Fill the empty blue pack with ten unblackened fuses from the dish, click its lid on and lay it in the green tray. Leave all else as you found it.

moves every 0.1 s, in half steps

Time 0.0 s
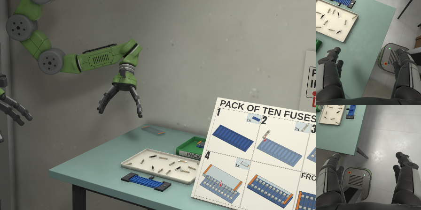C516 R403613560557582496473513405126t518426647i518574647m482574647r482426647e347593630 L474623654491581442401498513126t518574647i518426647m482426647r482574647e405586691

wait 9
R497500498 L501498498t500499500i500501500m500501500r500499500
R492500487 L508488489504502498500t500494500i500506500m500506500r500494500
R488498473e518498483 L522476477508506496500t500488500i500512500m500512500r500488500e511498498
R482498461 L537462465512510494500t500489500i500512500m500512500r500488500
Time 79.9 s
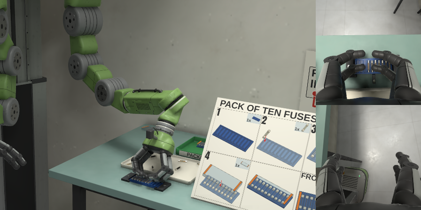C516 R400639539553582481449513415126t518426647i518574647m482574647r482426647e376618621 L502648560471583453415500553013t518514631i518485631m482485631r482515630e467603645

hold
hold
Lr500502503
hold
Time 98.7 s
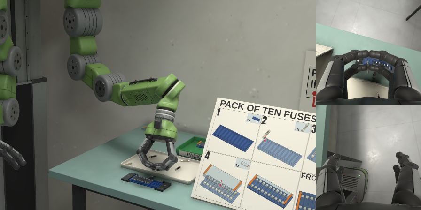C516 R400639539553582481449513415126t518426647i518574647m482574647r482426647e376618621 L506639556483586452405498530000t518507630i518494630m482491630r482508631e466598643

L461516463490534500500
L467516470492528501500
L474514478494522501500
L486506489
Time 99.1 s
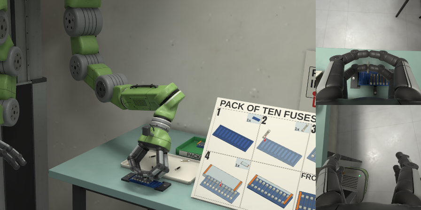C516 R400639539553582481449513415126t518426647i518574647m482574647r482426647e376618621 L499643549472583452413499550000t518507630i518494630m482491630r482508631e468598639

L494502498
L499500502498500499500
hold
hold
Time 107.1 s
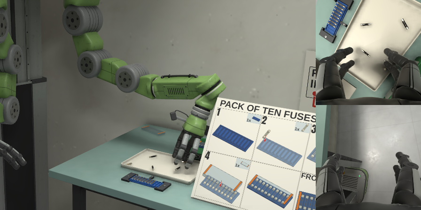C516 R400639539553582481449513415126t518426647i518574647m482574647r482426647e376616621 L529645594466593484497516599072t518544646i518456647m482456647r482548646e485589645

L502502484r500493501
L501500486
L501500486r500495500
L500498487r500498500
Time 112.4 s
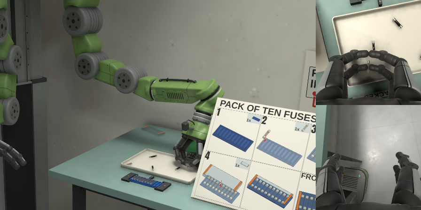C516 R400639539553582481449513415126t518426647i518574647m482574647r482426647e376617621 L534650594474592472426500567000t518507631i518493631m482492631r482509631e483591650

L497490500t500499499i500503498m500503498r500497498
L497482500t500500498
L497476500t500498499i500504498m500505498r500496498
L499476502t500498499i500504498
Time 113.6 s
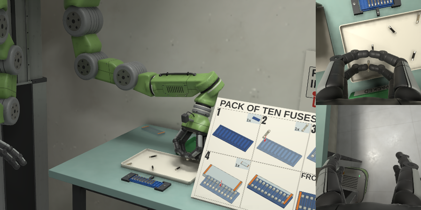C516 R400639539553582481449513415126t518426647i518574647m482574647r482426647e376617621 L533644593473592471426500567000t518507631i518494631m482492631r482509631e483588650

L451480438492490501500
L442480424490488503500
L434486412491486506500
L432490408490486507500
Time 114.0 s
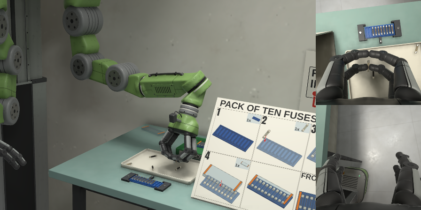C516 R400639539553582481449513415126t518426647i518574647m482574647r482426647e376617621 L520640575474589463420502560000t518507631i518494631m482492631r482509631e476589647

L432498408490486507500t500499499i500503499e472514477
Re500502497 L433502409490486507500e475518474
L436508412491486508500
L443510419488488509500i500502498
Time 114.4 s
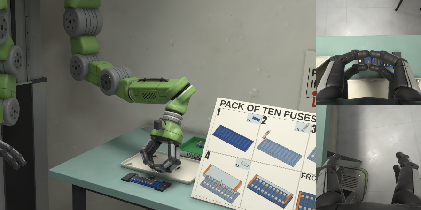C516 R400639539553582481449513415126t518426647i518574647m482574647r482426647e376617621 L508640559474586456415501553000t518508631i518495631m482492631r482509631e471592641

L453516437490490507500
L467516455492492504500
L482508477495496504500
L495502494
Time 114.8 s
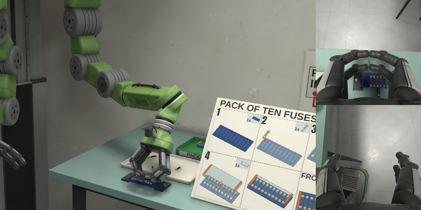C516 R400639539553582481449513415126t518426647i518574647m482574647r482426647e376617621 L501643548472582450412500548000t518507630i518494630m482492631r482509631e469594639

hold
hold
L499498502
hold
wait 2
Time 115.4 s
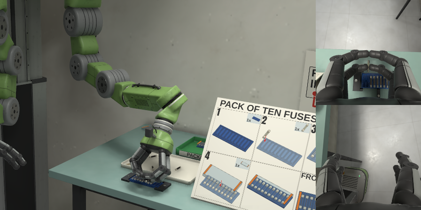C516 R400639539553582481449513415126t518426647i518574647m482574647r482426647e376617621 L501643548472582450412500548000t518507630i518494630m482492631r482509631e469594639

L510504523
L523510542500502500500
L525514549
L518512539500502500500
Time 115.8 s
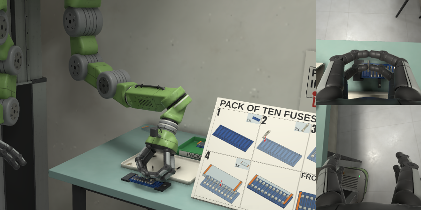C516 R400639539553582481449513415126t518426647i518574647m482574647r482426647e376617621 L505646555472582450413500549000t518507630i518494630m482492631r482509631e469595642

L509512522
L502512507
L499510502
L500506503
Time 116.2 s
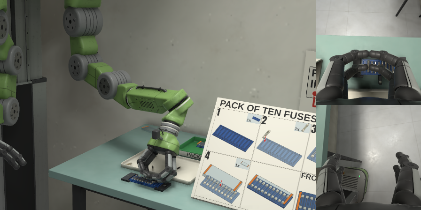C516 R400639539553582481449513415126t518426647i518574647m482574647r482426647e376617621 L506648557472582450413500549000t518507630i518494630m482492631r482509631e469596643

L502502507
L503500510
L503502510
hold
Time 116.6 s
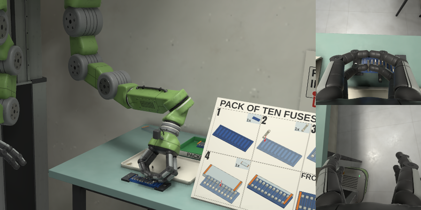C516 R400639539553582481449513415126t518426647i518574647m482574647r482426647e376617621 L507648558472582450413500549000t518507630i518494630m482492631r482509631e469596644

Lt500501499i500499499m500502498r500498498
Lt500505500i500494500m500497499r500502499
Lt500507501i500491501m500494500r500505500
Lt500506501i500492501m500493500r500506501
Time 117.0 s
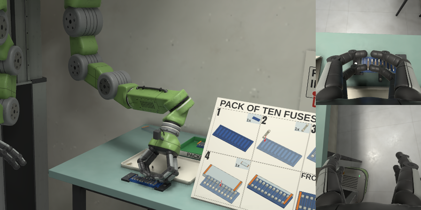C516 R400639539553582481449513415126t518426647i518574647m482574647r482426647e376617621 L507648558472582450413500549005t518512630i518490630m482490630r482509629e470596644

Lm500495500r500507501
Lt500501500
Lr500505502
hold
hold
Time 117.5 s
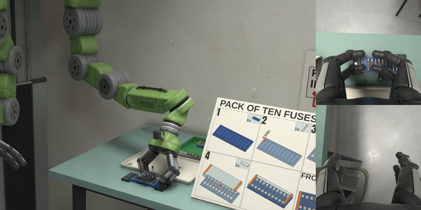C516 R400639539553582481449513415126t518426647i518574647m482574647r482426647e376617621 L507648558472582450413500549014t518515631i518485631m482485631r482515630e470596644

Lr500503502
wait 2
Lr500502502
hold
Lr500501502
hold
Lr500501502
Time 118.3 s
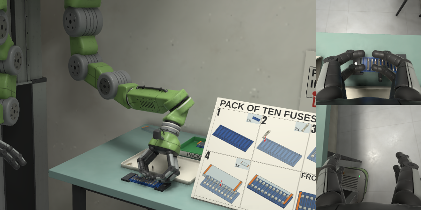C516 R400639539553582481449513415126t518426647i518574647m482574647r482426647e376617621 L507648558472582450413500549014t518515631i518485631m482485631r482515630e470596644

hold
Lr500501502
L498498499
L498490499r500501502
L494480505500502497500t500503500i500497500m500497500r500505502
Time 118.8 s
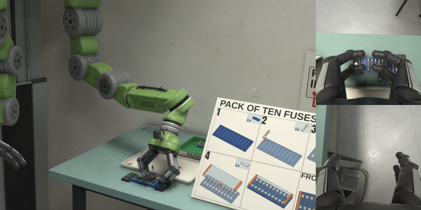C516 R400639539553582481449513415126t518426647i518574647m482574647r482426647e376617621 L507648558472582450413500549014t518515631i518485631m482485631r482515631e470596644

L481468526502510491500t500509500i500491500m500491500r500509500
L463460549506518485500t500514501i500486500m500486500r500513498
L450454570510526480500t500517503i500483504m500483504r500516502
L444456581511530478500t500515508i500485509m500485509r500518510
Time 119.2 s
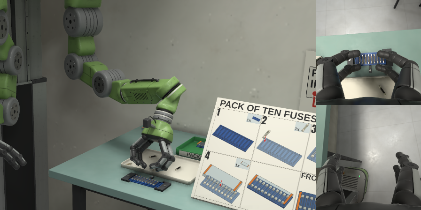C516 R400639539553582481449513415126t518426647i518574647m482574647r482426647e376617621 L502642565474585455417505556034t518525631i518476631m482476631r482525631e463596650

L444468583511530478500t500516515i500483515m500483515r500516515e449502544
L449484577512528481500e453506542
L460500563511524486500t500506507e463506535
L472508547509518492500t500504502e474504525
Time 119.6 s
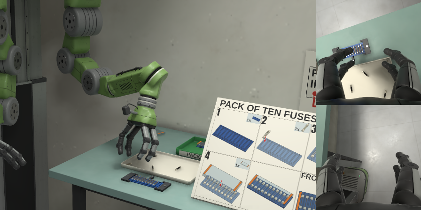C516 R400639539553582481449513415126t518426647i518574647m482574647r482426647e376617621 L491636582481592466433513573072t518544647i518456646m482456646r482544646e452597659

L485508526506510495500t500501500e488504513
Lt500499499
Lt500498499
hold
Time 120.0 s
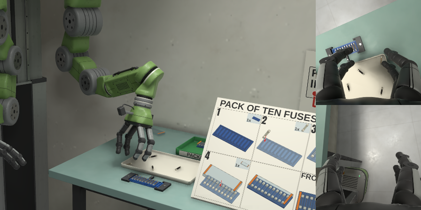C516 R400639539553582481449513415126t518426647i518574647m482574647r482426647e376617621 L489638586482593469436512576072t518544647i518456647m482456646r482544647e451597661

hold
L499514502500504500500
L499530502500508500500
L499532502
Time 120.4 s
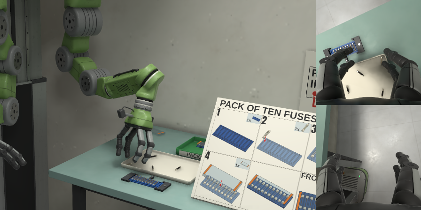C516 R400639539553582481449513415126t518426647i518574647m482574647r482426647e376617621 L489641586480593470438512578072t518544646i518456647m482456646r482544647e451599660

L500524500
L499516502
L499510502
hold
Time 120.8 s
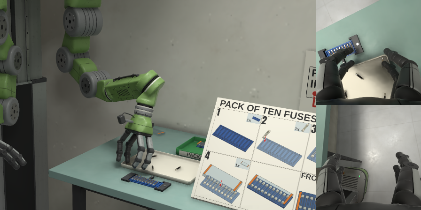C516 R400639539553582481449513415126t518426647i518574647m482574647r482426647e376617621 L489645586480593470439512578072t518544646i518456647m482456646r482544647e451600661

L499502502
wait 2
Lr500501500
L500502500
L506502499
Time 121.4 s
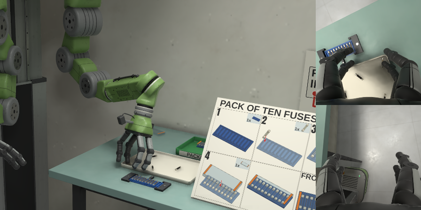C516 R400639539553582481449513415126t518426647i518574647m482574647r482426647e376617621 L489645586480593471439512578072t518544646i518456647m482456646r482544646e451600661

L510502500
L516500499
L518500499
L518502499
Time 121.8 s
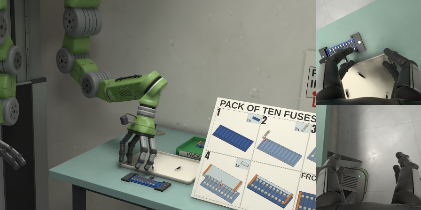C516 R400639539553582481449513415126t518426647i518574647m482574647r482426647e376617621 L491645585480593471439511578072t518544646i518456647m482456646r482546646e453600659

L517502500r500497500
L517502500498502499500r500495500
L517500498
L517500498r500496501
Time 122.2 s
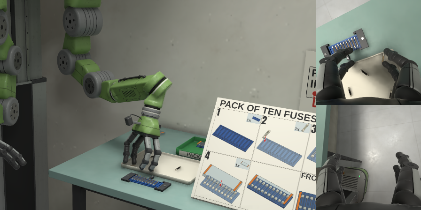C516 R400639539553582481449513415126t518426647i518574647m482574647r482426647e376617621 L495645585480593471439511579072t518544646i518456647m482456646r482545646e455599658

L516498499
L509492502
L503484502
L500472500r500499500
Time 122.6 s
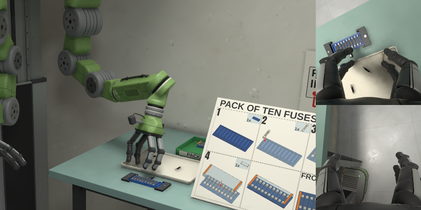C516 R400639539553582481449513415126t518426647i518574647m482574647r482426647e376617621 L497644585480593470439512578072t518544646i518456647m482456646r482542647e456599657

L500462500r500501500
L497460500r500502499
L499462502
L499476502
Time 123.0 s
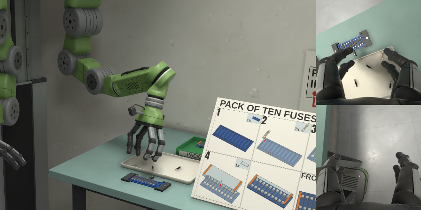C516 R400639539553582481449513415126t518426647i518574647m482574647r482426647e376617621 L497636585480593470439512578072t518544646i518456647m482456646r482543646e457595656

Lr500501500
hold
hold
L484508508500502503500t500495494i500506493m500506493r500494493
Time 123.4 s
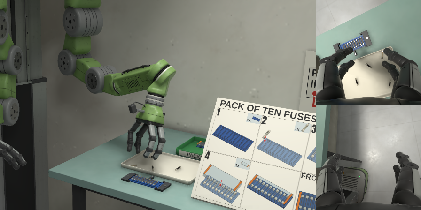C516 R400639539553582481449513415126t518426647i518574647m482574647r482426647e376617621 L497635585480593470439512579071t518543646i518456647m482456646r482544646e457594656

L469516514501502508500t500491489i500511485m500511485r500488485
L460526520506504512500t500489485i500511485m500512485r500489485
L459530524509504512500t500490489i500510490m500510490r500490490
L466530522510504510500i500510496m500510496r500490496
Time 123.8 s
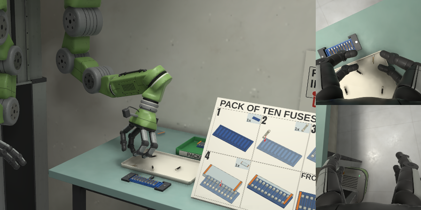C516 R400639539553582481449513415126t518426647i518574647m482574647r482426647e376617621 L489641589472593475441504580044t518530631i518470631m482471631r482530631e454595659

L474526518508502509500i500510499m500510499r500489499
L486516512t500497500i500512500m500512500r500488500
Lt500495500i500511500m500510500r500490500
Lt500491500i500505500m500505500r500495500
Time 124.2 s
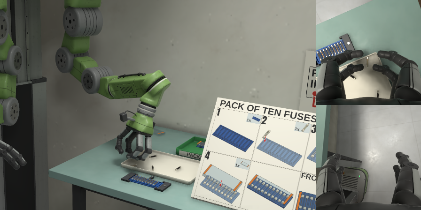C516 R400639539553582481449513415126t518426647i518574647m482574647r482426647e376617621 L487644591469593478441500581026t518525631i518483631m482483631r482517631e453596660

Lt500488500i500504500m500504500r500496500
Lt500500499i500502499m500502499r500498499
Lt500501499i500507498m500507498r500494498
Lt500499500i500501500m500501500r500499500
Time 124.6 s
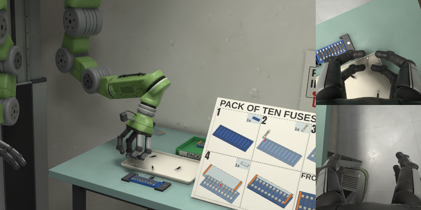C516 R400639539553582481449513415126t518426647i518574647m482574647r482426647e376617621 L487644591469593478441500581019t518521630i518486630m482486630r482514630e453596660

Lt500494501r500501501
L500500500500498500500t500498501i500498501m500498501r500502501
L500506497500490500500t500498499i500502499m500502499r500498499
L501514496500482500500t500498500i500499500m500499500r500501500
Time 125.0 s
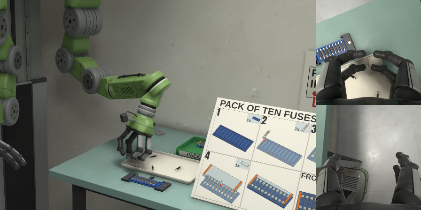C516 R400639539553582481449513415126t518426647i518574647m482574647r482426647e376617621 L487644590470593477439500579015t518517631i518486630m482487630r482514630e453596660

Re500498500 L499516494500478500500e491520508
L501516496501478498500m500498501
L500520497500484500500
L498522499
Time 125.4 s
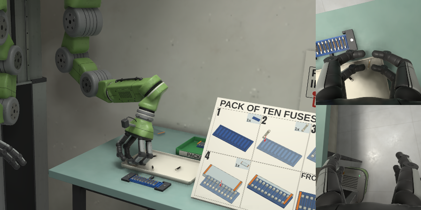C516 R400639539553582481449513415126t518426647i518574647m482574647r482426647e376617621 L487649589473593473428499569013t518515631i518486630m482486630r482515630e451599661

L499520502
L500512500
Lr500500501
hold
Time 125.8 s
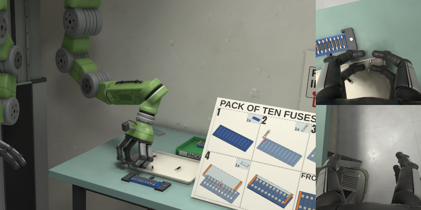C516 R400639539553582481449513415126t518426647i518574647m482574647r482426647e376617621 L488651589473593473428499569013t518515631i518486630m482486630r482513629e452600661

L498504503498500499500r500502502
Lt500495500i500505500m500504500r500496501
Lm500504501
L496502502500500500500t500495500m500504501r500496501
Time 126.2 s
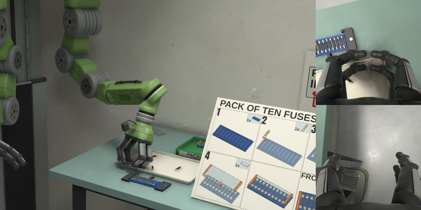C516 R400639539553582481449513415126t518426647i518574647m482574647r482426647e376617621 L488651589474593473428500569005t518510631i518489630m482488630r482510630e451601661

Lt500496500i500505500m500504500r500495500
Lt500496500i500505500m500505500r500495500
Lt500496500m500505500r500495500
L499498502t500501500i500501500m500501500r500499500
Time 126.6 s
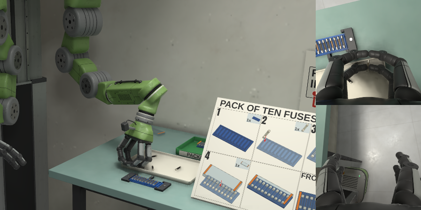C516 R400639539553582481449513415126t518426647i518574647m482574647r482426647e376617621 L488651589474593473428500569000t518507631i518493631m482491631r482508631e451601661

L499492502t500499498i500503498m500503498r500496498
L499484502t500500498i500502498m500502498r500497498
L499476502t500498498i500504497m500504497r500495497
L499474502t500500499i500501499m500502498r500497498
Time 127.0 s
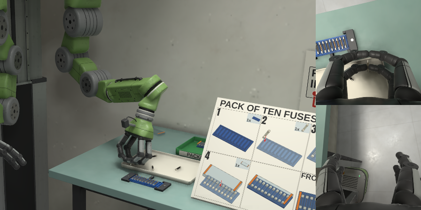C516 R400639539553582481449513415126t518426647i518574647m482574647r482426647e376617621 L488648589474593473428500569000t518507630i518494630m482491631r482508631e451599661

L499474502
L497480500
hold
Lt500498500i500502499m500504498r500496498
Lt500498499i500503498m500505497r500496497
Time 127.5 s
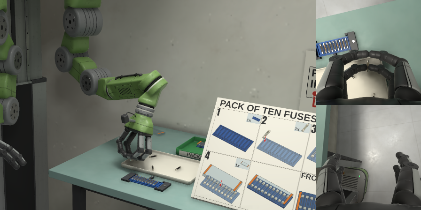C516 R400639539553582481449513415126t518426647i518574647m482574647r482426647e376617621 L487644589474593473428500569000t518507630i518494629m482491630r482507631e451598661

hold
L503494490499498502500t500499500i500501500m500503499r500498499
L510486470496494502500i500501500r500498499
L518480443492490504500
L526482419489488504500
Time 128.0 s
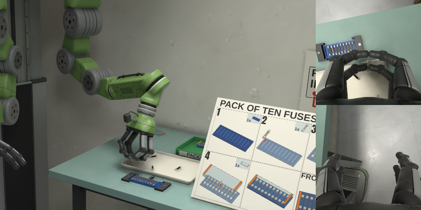C516 R400639539553582481449513415126t518426647i518574647m482574647r482426647e376617621 L489643584474592471426500567000t518507630i518494630m482491630r482508631e454596657

L532486404488486506500
L537492398488484509500i500501499
L539498399488484509500
L537506405488484506500
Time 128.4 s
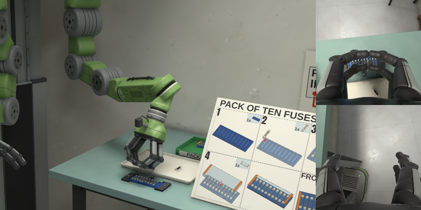C516 R400639539553582481449513415126t518426647i518574647m482574647r482426647e376617621 L496641562471587461419499559000t518507630i518493630m482491630r482508631e464593644

L532512419488484506500t500500499
L525514437489488504500
L517510460492492501500
Lt500498499i500503499m500504498r500496498
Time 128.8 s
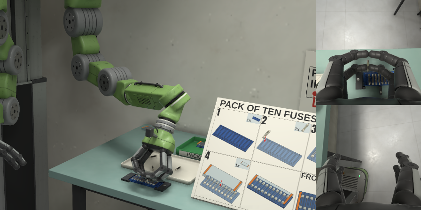C516 R400639539553582481449513415126t518426647i518574647m482574647r482426647e376617621 L502643548471584454415499553000t518508630i518494630m482491630r482508631e471591636

Li500503498m500504497r500495497
hold
Lt500499500i500501500m500502499r500497499
hold
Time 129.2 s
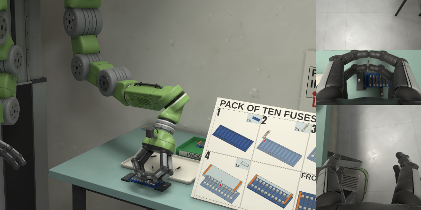C516 R400639539553582481449513415126t518426647i518574647m482574647r482426647e376617621 L502643547472583453414500552000t518507630i518494630m482491630r482507631e470592636

hold
Li500501499r500498498
hold
hold
Lt500500499
